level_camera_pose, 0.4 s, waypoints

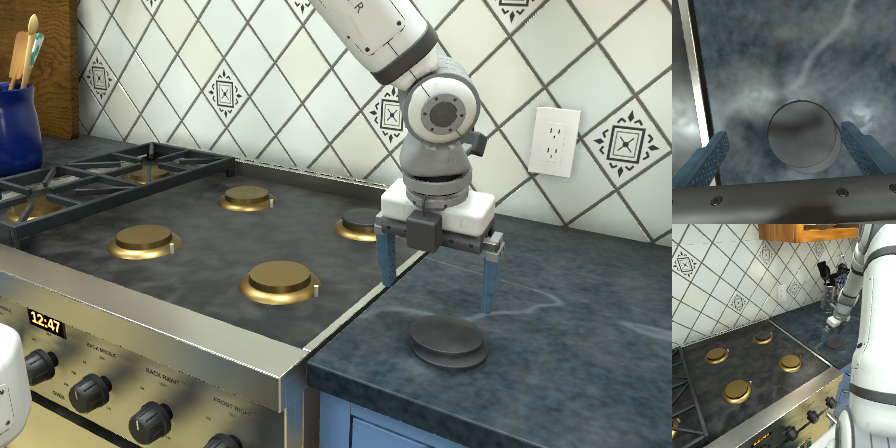R 123 306 617, 11 98 19, 86 0 -51, 110. Camera 369, 1 35 94, 100 -3 0
R531577404511598519586500449110

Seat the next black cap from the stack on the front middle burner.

R532578397511598518586500449110
